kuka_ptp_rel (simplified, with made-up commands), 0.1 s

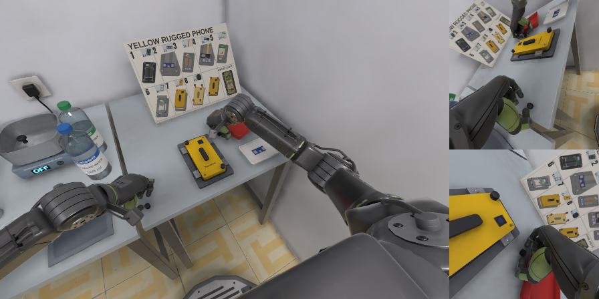R joints 42 32 -38 87 34 -68 2, 600 -228 2, 10 -20 -98, 91 42 0, 15, tips 17 26 106, 17 68 108, 6 44 74, -10 40 66, -21 39 60. L joints 48 44 -66 124 41 -69 36, 410 77 23, 1 0 -100, -78 62 -1, 14, tips 17 -27 107, 17 -68 108, 6 -43 74, -10 -40 66, -21 -39 59. Torso joints 362. Base. Head -23 49. Camera 94 -31 537, 60 -26 -76, -39 -92 0

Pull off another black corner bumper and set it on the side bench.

R: PTP_REL {A1 -0.12, A2 -0.08, A3 -0.05, A4 -0.18, A5 -0.12, A6 0.24, A7 -0.02}
R: GRIP(15.3)
L: GRIP(13.7)
